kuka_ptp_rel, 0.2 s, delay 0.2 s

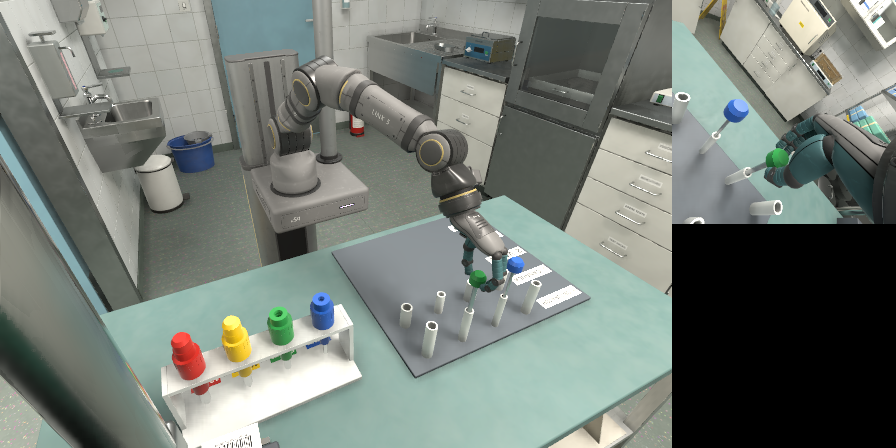R joints -1 43 19 64 -27 38 21, 665 130 171, 3 0 -100, 99 10 3, 26, tips 12 20 105, 18 59 105, 3 59 106. Torso joints 573. Base. Camera 978 -251 595, -76 31 -58, 40 92 -3

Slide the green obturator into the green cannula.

PTP_REL {A1 0.01, A2 -0.04, A3 0.00, A4 0.05, A5 0.00, A6 -0.02, A7 0.01}
GRIP(6.7)
SET_thumb({thumb_x 0.8, thumb_y 5.7, thumb_z -2.1})
SET_index({index_x 0.1, index_y -2.0, index_z -1.1})
SET_middle({middle_x 0.0, middle_y 1.1, middle_z -0.8})
